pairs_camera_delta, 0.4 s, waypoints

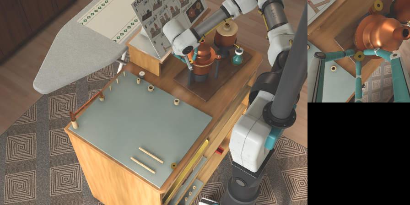R 164 -183 1876, 28 32 90, 92 18 -35, 25, tips 0 -19 199, 17 11 199, -16 9 199. Base. Camera 1615, -4 -58 -81

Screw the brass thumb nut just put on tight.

position x=+0 y=+1 z=+0 rotation rx=+8.2 ry=+9.2 rz=+25.4 grip=-13 thumb thumb_x=+0 thumb_y=+6 thumb_z=-1 index index_x=-9 index_y=-6 index_z=-2 middle middle_x=+9 middle_y=-4 middle_z=-2 | base forward=+0 left=+0 turn_left=+0.0
